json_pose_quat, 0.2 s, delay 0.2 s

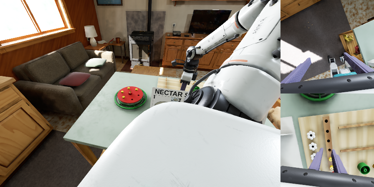R 122 -647 92, 1 0 -100, 1 -100 0, 32. L 464 177 409, 0 0 -100, 0 -100 0, 128. Base. Head -62 40. Camera 110 -75 526, 36 -68 -64, -88 -47 0
{"right": {"position": [0.122, -0.647, 0.092], "rotation": [0.000, -1.000, -0.006, -0.003], "gripper": 0.032}, "left": {"position": [0.464, 0.177, 0.409], "rotation": [0.001, 1.000, 0.000, 0.000], "gripper": 0.128}, "base": [0.000, 0.000, 0.000], "head": [-1.082, 0.697]}

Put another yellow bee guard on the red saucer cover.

{"right": {"position": [0.066, -0.672, 0.083], "rotation": [-0.001, -1.000, -0.005, 0.000]}, "left": {"rotation": [0.000, 1.000, 0.000, 0.000]}, "head": [-1.081, 0.697]}
